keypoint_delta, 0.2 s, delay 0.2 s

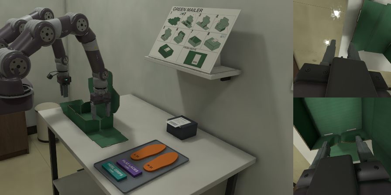R -208 545 1230, 1 100 0, 81 -1 59, 68. L -493 553 1545, 2 100 -1, 60 -2 -80, 34. Base. Camera 632, 2 33 94, 100 -5 0

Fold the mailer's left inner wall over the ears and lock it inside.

R502510501491499494498502499 L488554495495501506501499499 B500500500
